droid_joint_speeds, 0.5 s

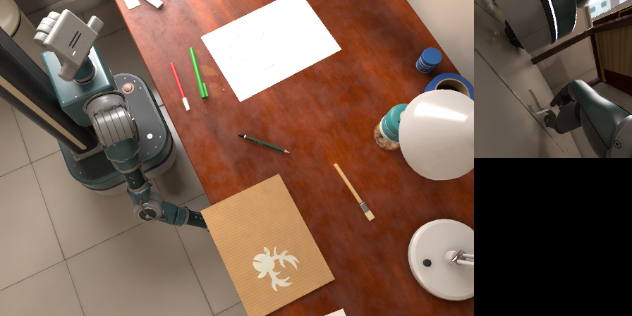R joints -11 33 19 58 -68 101 36, 309 -329 31, 45 58 -68, -10 79 60, 10, tips 15 29 124, 15 65 125, 6 44 74, -10 40 66, -21 39 59. Torso joints 44. Camera 214 -717 1650, 11 26 -96, 90 -44 -1

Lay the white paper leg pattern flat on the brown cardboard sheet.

[0.00, 0.00, 0.00, 0.00, 0.00, 0.00, 0.00, 0.95, 0.000, 0.008, 0.000, 0.003, -0.009, 0.000, 0.000, 0.000, 0.000, 0.000, 0.000, 0.000, 0.000, 0.000, 0.000, 0.000]
